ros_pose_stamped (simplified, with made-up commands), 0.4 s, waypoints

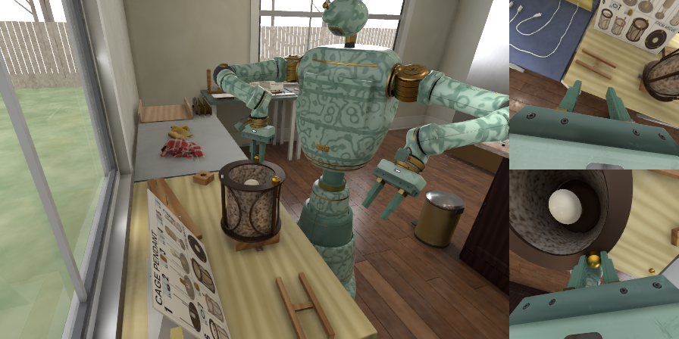R 423 -114 268, 0 0 -100, 13 -99 0, 25. L 485 337 283, 59 -22 -78, -35 -94 0, 47. Base. Camera 1152 499 698, -68 -58 -45, -66 75 2
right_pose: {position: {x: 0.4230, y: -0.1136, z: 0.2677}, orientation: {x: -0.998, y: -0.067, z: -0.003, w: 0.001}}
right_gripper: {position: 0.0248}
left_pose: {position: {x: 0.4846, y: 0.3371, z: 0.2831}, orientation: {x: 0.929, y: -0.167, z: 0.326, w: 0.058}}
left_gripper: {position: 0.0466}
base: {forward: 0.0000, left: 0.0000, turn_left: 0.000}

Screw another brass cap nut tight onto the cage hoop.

right_pose: {position: {x: 0.4226, y: -0.1129, z: 0.2673}, orientation: {x: -0.929, y: 0.369, z: -0.002, w: -0.001}}
right_gripper: {position: 0.0000}
left_pose: {position: {x: 0.4842, y: 0.3369, z: 0.2834}, orientation: {x: 0.929, y: -0.167, z: 0.326, w: 0.057}}
base: {forward: -0.0004, left: -0.0002, turn_left: -0.001}
